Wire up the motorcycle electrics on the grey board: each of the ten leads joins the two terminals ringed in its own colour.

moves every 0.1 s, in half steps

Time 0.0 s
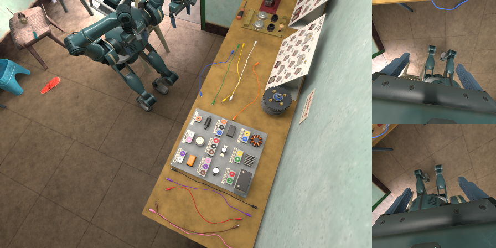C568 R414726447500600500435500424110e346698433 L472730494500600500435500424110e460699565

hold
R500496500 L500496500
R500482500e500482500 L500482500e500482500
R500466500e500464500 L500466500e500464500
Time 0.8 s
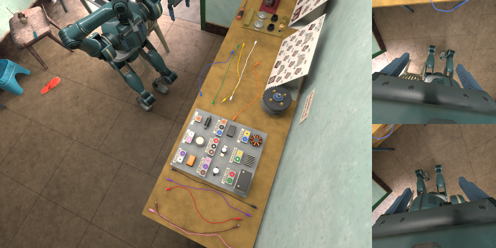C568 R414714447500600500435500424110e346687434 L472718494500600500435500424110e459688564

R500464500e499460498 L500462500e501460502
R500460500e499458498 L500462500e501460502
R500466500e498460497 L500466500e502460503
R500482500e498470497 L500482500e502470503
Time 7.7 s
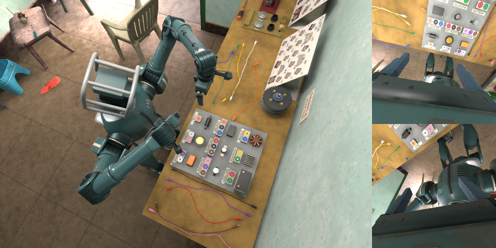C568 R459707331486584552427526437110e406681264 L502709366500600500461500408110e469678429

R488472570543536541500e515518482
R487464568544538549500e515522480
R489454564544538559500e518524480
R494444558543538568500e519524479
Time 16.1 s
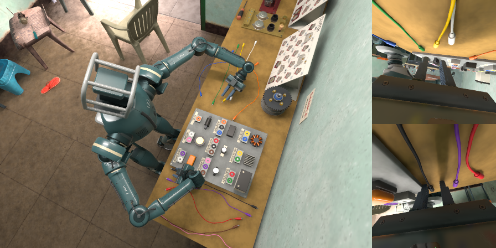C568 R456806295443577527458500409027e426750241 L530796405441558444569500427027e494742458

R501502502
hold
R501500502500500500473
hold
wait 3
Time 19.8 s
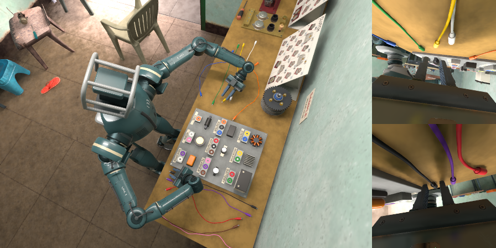C568 R452806295438568538448500415027e422752239 L530796405441558444569500427027e494742458

R500506500500500500473
hold
hold
hold
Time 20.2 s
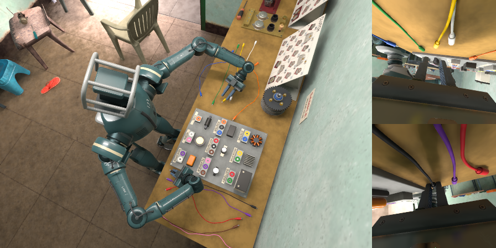C568 R452806296438568539448501415011e423752239 L530797405441558444569500427027e494742458

hold
hold
hold
hold
R500496497491500491500
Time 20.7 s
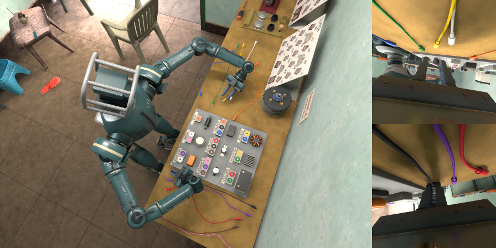C568 R452806296438568539448501415009e423752239 L530797405441558444569500427027e494742458

R505486497486502483500
R514468500481502477500
R524458503479502473500 L500500500
R535452507478504472500
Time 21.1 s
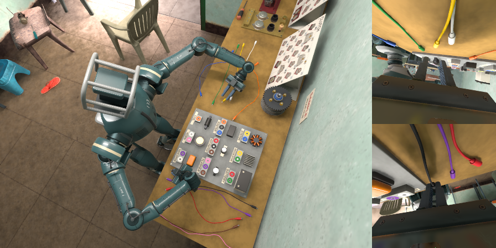C568 R455800296450581530446498416009e421746238 L530796405441558444569500427027e494742458

R541450513478504472500
R547454518478504472500e525454514
R552462525478504472500e532452521
R553472531477504470500
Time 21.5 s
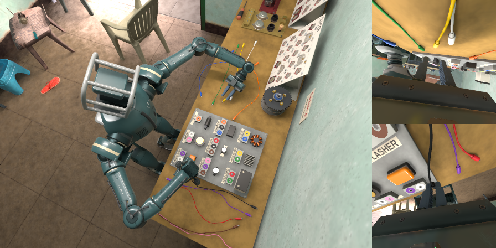C568 R464791299467593518443496418009e426737241 L530797405441558444569500427027e494742458

R556478534477504470500
R558486537478504472500
R558492540478504472500
R559496542477502470500
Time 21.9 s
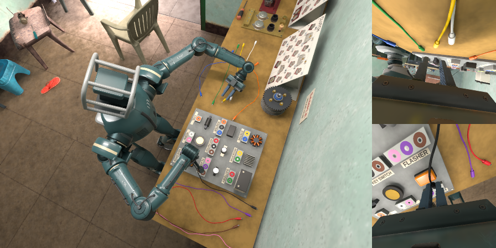C568 R478787308491600499439494421009e436730249 L530797405441558444569500427027e494742458

R559498542477502470500
R558498540478504469500
R556498541479504471500
R557498543478504472500
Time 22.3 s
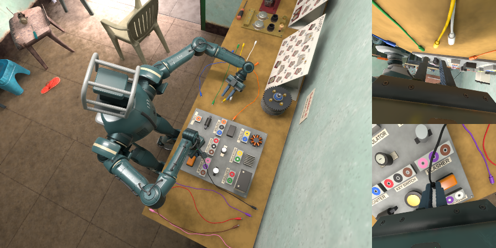C568 R490786317513598482436495423009e446725261 L530797405441558444569500427027e494742458

R557500543477504470500
R558504540477502470500e538482576
R556506539478502472500e535486578
R552510536478504472500
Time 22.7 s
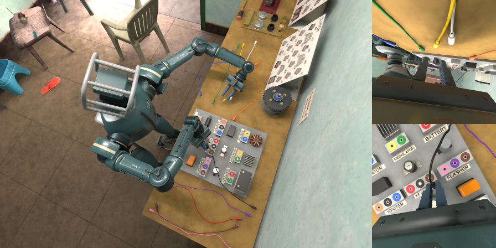C568 R503787326532588465433495426009e455722278 L530796405441558444569500427027e494742458

R546514531479504471500
R532516521482502474500
R518514512485500479500
R509510506492500489500
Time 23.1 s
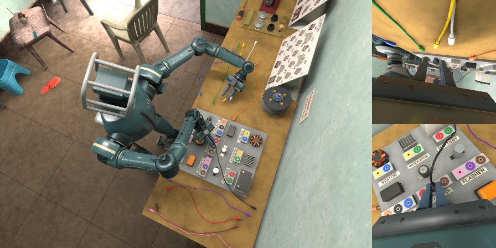C568 R510789330545576454431497428009e460723291 L530797405441558444569500427027e494742458

hold
hold
hold
hold
